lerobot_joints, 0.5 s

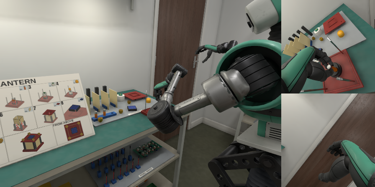R joints 68 95 -47 120 -133 35 -128, 567 -381 331, 64 -1 -77, 77 0 64, 71, tips 15 4 125, 21 90 125, 4 90 125, -12 90 122, -27 91 109. L joints 54 25 -52 112 20 -102 64, 517 60 94, 0 -2 -100, -98 -18 0, 6, tips 16 -36 124, 24 -58 125, 6 -56 125, -10 -42 56, -22 -42 51. Torso joints 223. Base. Camera -88 733 416, 73 -61 -30, -63 -77 4
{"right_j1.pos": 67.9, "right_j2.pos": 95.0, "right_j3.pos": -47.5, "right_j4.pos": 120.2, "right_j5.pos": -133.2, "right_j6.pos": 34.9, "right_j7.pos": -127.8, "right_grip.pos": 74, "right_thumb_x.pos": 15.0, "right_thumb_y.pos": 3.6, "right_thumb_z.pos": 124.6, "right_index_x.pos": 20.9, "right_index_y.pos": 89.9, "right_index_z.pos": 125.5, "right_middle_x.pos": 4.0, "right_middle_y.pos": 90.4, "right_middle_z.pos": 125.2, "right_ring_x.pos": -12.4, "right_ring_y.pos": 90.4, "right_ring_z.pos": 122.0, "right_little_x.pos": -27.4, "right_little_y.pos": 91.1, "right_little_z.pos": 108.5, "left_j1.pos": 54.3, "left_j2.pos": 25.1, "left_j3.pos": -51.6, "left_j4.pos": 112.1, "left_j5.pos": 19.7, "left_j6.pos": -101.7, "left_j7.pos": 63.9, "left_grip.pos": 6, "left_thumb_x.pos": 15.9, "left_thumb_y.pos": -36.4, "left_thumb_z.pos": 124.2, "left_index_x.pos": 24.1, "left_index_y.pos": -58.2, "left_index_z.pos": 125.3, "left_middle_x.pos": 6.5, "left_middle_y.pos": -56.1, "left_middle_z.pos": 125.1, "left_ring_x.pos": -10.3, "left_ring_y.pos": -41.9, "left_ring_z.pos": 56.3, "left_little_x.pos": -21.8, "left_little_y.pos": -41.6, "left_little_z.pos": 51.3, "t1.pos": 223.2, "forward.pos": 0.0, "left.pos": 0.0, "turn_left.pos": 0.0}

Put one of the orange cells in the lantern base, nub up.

{"right_j1.pos": 67.9, "right_j2.pos": 95.0, "right_j3.pos": -47.5, "right_j4.pos": 120.2, "right_j5.pos": -133.2, "right_j6.pos": 34.9, "right_j7.pos": -127.8, "right_grip.pos": 74, "right_thumb_x.pos": 15.5, "right_thumb_y.pos": 4.6, "right_thumb_z.pos": 124.3, "right_index_x.pos": 20.9, "right_index_y.pos": 90.1, "right_index_z.pos": 125.5, "right_middle_x.pos": 4.0, "right_middle_y.pos": 90.5, "right_middle_z.pos": 125.2, "right_ring_x.pos": -12.4, "right_ring_y.pos": 89.7, "right_ring_z.pos": 122.0, "right_little_x.pos": -27.7, "right_little_y.pos": 92.8, "right_little_z.pos": 108.3, "left_j1.pos": 53.1, "left_j2.pos": 25.4, "left_j3.pos": -52.3, "left_j4.pos": 111.5, "left_j5.pos": 18.6, "left_j6.pos": -100.0, "left_j7.pos": 64.2, "left_grip.pos": 0, "left_thumb_x.pos": 16.5, "left_thumb_y.pos": -46.8, "left_thumb_z.pos": 121.0, "left_index_x.pos": 23.0, "left_index_y.pos": -53.3, "left_index_z.pos": 123.6, "left_middle_x.pos": 6.1, "left_middle_y.pos": -51.4, "left_middle_z.pos": 122.6, "left_ring_x.pos": -10.5, "left_ring_y.pos": -42.2, "left_ring_z.pos": 56.1, "left_little_x.pos": -21.2, "left_little_y.pos": -40.7, "left_little_z.pos": 51.9, "t1.pos": 223.2, "forward.pos": -0.1, "left.pos": 0.1, "turn_left.pos": 0.0}
